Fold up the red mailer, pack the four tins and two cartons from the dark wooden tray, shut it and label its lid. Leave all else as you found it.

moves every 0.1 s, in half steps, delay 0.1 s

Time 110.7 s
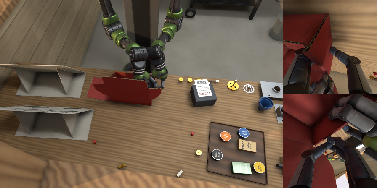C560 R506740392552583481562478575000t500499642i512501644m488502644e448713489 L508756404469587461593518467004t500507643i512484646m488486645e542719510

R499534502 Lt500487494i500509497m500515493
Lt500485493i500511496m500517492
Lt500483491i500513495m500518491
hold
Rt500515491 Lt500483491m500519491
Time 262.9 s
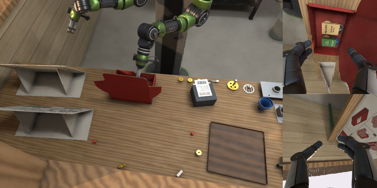C560 R379706488443581485524499403039t500471646i512528647m488528646e485681526 L487713406479598503485500401093t500556646i512445647m488445647e566678475

L525500493 B499483507
L528500492500504500500 B499483507
L527498494 B500484507
L527498494500504500500 B500484506
L527498494 B499484506
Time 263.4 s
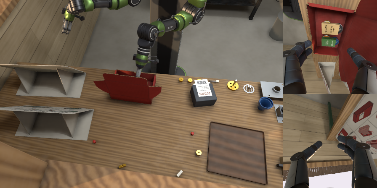C560 R371706487444581484526499404039t500471646i512528647m488528646e476681527 L487713405479598503485500401093t500556646i512445647m488445647e562679479

L527498494500502500500 B499484507
L526498495500502500500 B500484507
L525498495500504500500 B500484506
L523500492 B499485506
L523500494500504500500 B499485506
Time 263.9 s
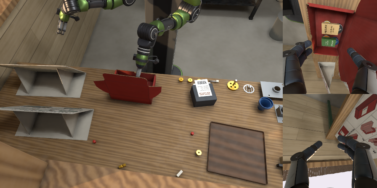C560 R364706485444581482529499404039t500471646i512528647m488528646e468681529 L487713405480598503485500401093t500556646i512445647m488445647e557679484

L525498495 B500486505
L525498495 B500486505
L523498494500502500500 B499487505
L522500496 B499487506
L522498496500504500500 B500487505
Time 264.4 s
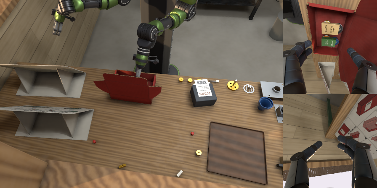C560 R358706484445581481531499405039t500471646i512528647m488528646e460681530 L487713405480598503485500401093t500556646i512445647m488445647e552680488

L520498498 B500488505
L518498495 B499489504
L518500495499502502500 B499489504
L518498497 B500490504
L515498498500502500500 B500491504
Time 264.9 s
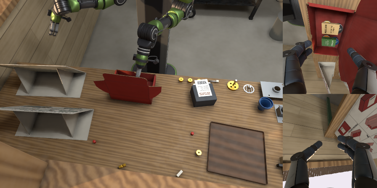C560 R352706483445581480532499405039t500471646i512528647m488528646e454681530 L487713406479598503485500401093t500556646i512445647m488445647e548680490

L516500496 B500491504
L516500496500502500500 B500491503
L513500498 B500492503
L513498500 B500493503
L512498502 B500494503
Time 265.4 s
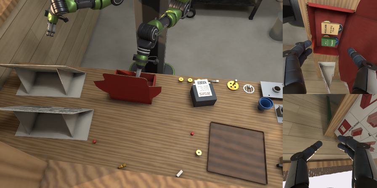C560 R349706482445581479534499406039t500471646i512528647m488528646e450681530 L487713405479598503485500401093t500556646i512445647m488445647e545680492

L513498500500502500500 B499495502
L511500499 B499496502
B500496501
L506498500 B500496501
L504498499
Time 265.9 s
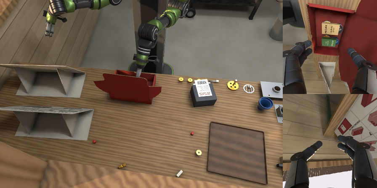C560 R347706482445581479534499406039t500471646i512528647m488528646e448681531 L487713406479598503485500401093t500556646i512445647m488445647e544680493

L504498501 B500498501
hold
hold
L504500501
hold
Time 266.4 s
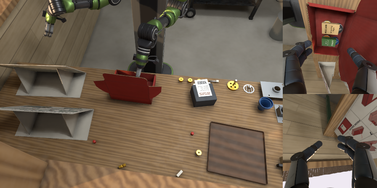C560 R346706481445581479534499406039t500471646i512528647m488528646e447681531 L487713406479598503485500401093t500556646i512445647m488445647e543680494

hold
hold
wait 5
R504500499501498498500t500499500i500501500m500501500 L506498500500498500500
R520508489501490490500t500493500i500507500m500507500 L529494494499490498500t500492500i500508500m500508500
R539516476503480478500 L558490486499480496500t500489500i500511500m500511500
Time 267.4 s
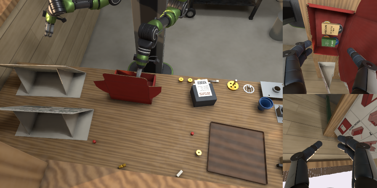C560 R347707481448582478536498407043t500470646i512529647m488529646e447681531 L489713405480598503487500401090t500554646i512447647m488447647e544680494

R564520461502464467500i500505500 L588484479497468495500t500489500i500511500m500511500
R583518446501452461500 L607478472497458497500t500489500i500511500m500511500
R600510432501438461500 L613476471493452502500t500494500i500506500m500506500
R609500424501428463500 L607474470491450508500t500493499i500505499m500505499
R612492421497422468500 L590472466491450516500t500497500i500503500m500503500
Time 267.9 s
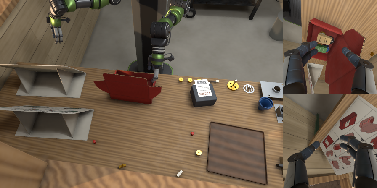C560 R367711468483593467567486427052t500465646i512534647m488534646e447681531 L510709399480598493518497402062t500539646i512461647m488461647e547681497

R610484420495420475500 L567472464490454526500t500499500i500501500m500501500
R606482419491418483500 L540476458489462536500t500490498i500508499m500508499
R602478418489416488500 L518482453488472547500t500498500i500503500m500503500
R598480417486416492500 L502492452491484550500t500494499i500505499m500505499
R595480414485416495500 L494502457496498549500t500503501i500500501m500499501
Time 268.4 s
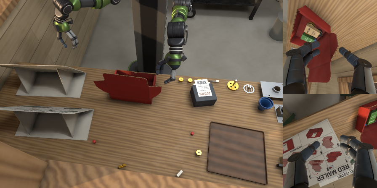C560 R391707449519591464594473481052t500465646i512534647m488534646e446681531 L519704389456587479545501411050t500533645i512466646m488466646e549681498

R592484411480416498500 L502516467501510540500
R587488405477418499500 L508528480503516530500
R583494398475420499500 L500536487503512518500
R579498392473424500500 L481542492
R570504392471432500500 L464548493
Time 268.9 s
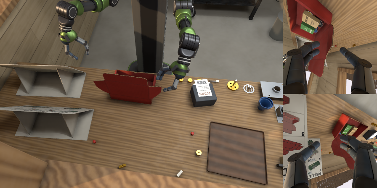C560 R412705427541586469586475545052t500465646i512534647m488534646e441681525 L517710383437576484537511408053t500535646i512466647m488465647e550680494

R561506393471440498500 L460548494
R553510393472448496500 L472532496
R545510392473454494500
R535510404475464494500 L498502501
R528512421478474496500
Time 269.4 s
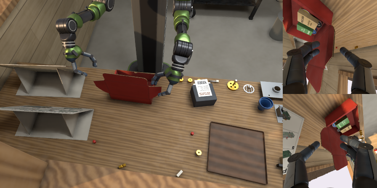C560 R424707403556579473559485579052t500465646i512534647m488534646e436680511 L512717382437576484537511408053t500535646i512466647m488465647e549680493

R529522446487486496500
R533534466492494498500
R536544477
R536546484
R526532491
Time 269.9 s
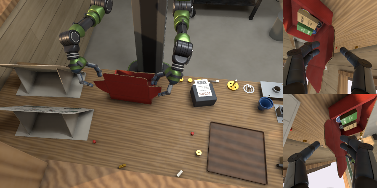C560 R431715394559576472553489584052t500465646i512534647m488534646e435679506 L512717382437576484537511408053t500535646i512466647m488465647e549680493

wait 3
L499498502
hold
hold
L499498502
hold
hold
Rt500505500i500495500m500495500 L499498502t500495500i500506500m500505500
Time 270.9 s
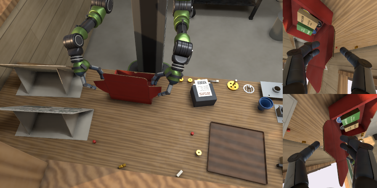C560 R433717394559576472554489584052t500465646i512534647m488534646e436679507 L512717382437576484537511408053t500535646i512466647m488465647e549680493

hold
Rt500505500i500495500m500495500 Lt500495500i500506500m500506500
Rt500505500i500495500m500495500 Lt500495500i500506500m500506500
Rt500505500i500495500m500495500 Lt500495500i500506500m500506500
Rt500505500i500495500m500495500 Lt500495500i500506500m500506500
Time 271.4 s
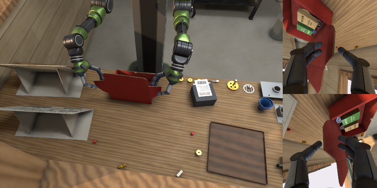C560 R433717394559576472554489584038t500472646i512527647m488527646e436679507 L512717382437576484537511408037t500528646i512475647m488473647e549680493

Rt500505500i500495500m500495500 Lt500495500i500506500m500506500
Rt500505500i500495500m500495500 Lt500495500i500506500m500506500
Rt500505500i500495500m500495500 Lt500495500i500506500m500506500
Rt500505500i500495500m500495500 Lt500495500i500506500m500506500
Rt500505500i500495500m500495500 Lt500495500i500506500m500506500
